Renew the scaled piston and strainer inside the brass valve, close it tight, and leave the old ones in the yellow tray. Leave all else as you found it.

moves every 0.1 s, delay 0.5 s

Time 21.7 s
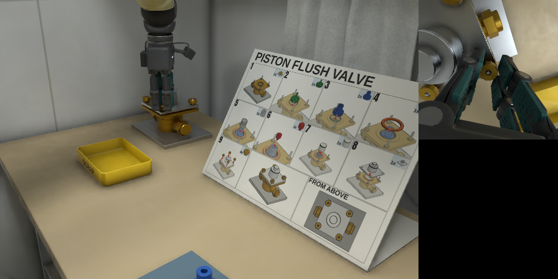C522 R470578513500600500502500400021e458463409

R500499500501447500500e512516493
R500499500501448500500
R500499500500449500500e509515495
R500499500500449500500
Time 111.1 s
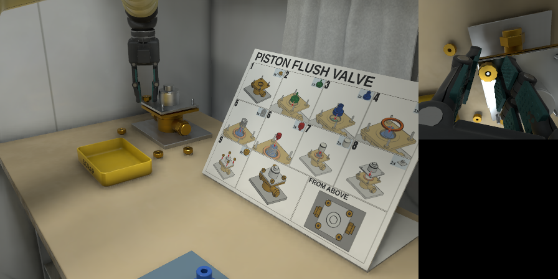C522 R457578532500600500600500502030e461491416

R499499500500551500500e493489503
R500500500500551500500
R501500500500551500500e491489504
R501499500500536500500
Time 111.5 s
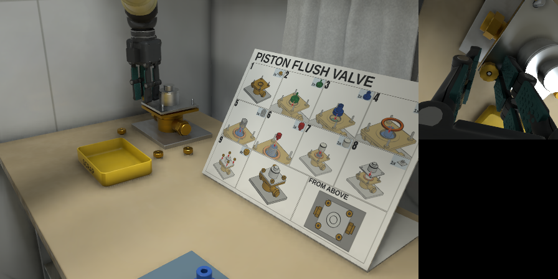C522 R457578532500600500571500429030e458487417

R500500500500514500488
R500499500500501500500
R500499500500495500500
R501499501500479500500
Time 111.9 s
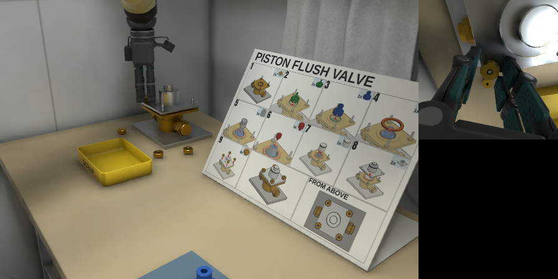C522 R457578533501600500500500400030e455481419

R501499501500460500500e509511495
R501499501501450500500
R501499501501448501500e510513495
R500499501501448500500
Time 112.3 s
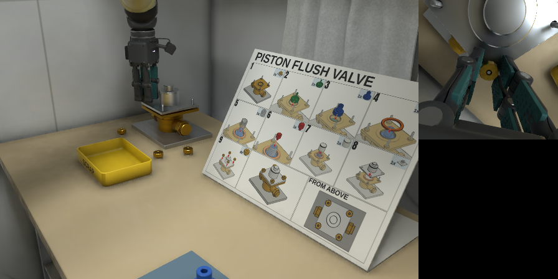C522 R457578532501600500468500405022e453479420

R500499501501448500500e508511496
R500499501501447500500
R500499501501447500500e508513497
R500499501501448500500
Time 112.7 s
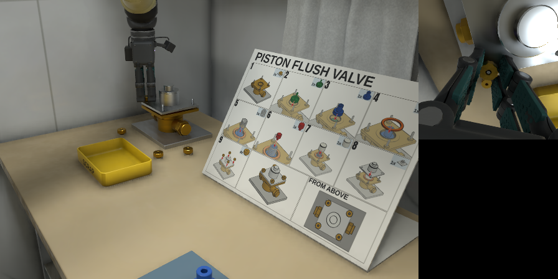C522 R457578532501600500519500402022e456483419

R500499501501448501500e507513497
R500499502501447501500
R500499502501447500500e505511498
R500499501501447500500
